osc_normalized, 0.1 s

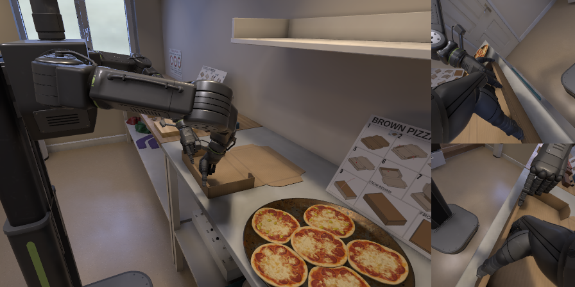R 421 -100 889, -27 -27 -92, 5 95 -30, 58, tips 25 -11 102, 9 83 105, 5 36 62, -9 34 56, -18 33 50. L 422 52 916, 9 -2 -100, 2 100 -2, 61, tips 13 12 103, 13 -86 105, 5 -37 62, -8 -34 55, -18 -33 50. Base. Camera 132 -840 1380, 38 83 -40, 91 -41 0

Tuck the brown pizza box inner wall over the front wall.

[0.000, 0.000, 0.000, 0.000, 0.000, 0.000, -0.05, 0.000, 0.000, 0.000, 0.000, 0.000, 0.000, 0.000, 0.000, 0.000, 0.000, 0.000, 0.000, 0.000, 0.000, 0.000, 0.002, 0.000, -0.001, 0.000, 0.000, 0.000, -0.15, 0.000, 0.000, 0.000, 0.000, 0.000, 0.000, 0.000, 0.000, 0.000, 0.000, 0.000, 0.000, 0.000, 0.000, 0.000, 0.000, 0.000, 0.000]
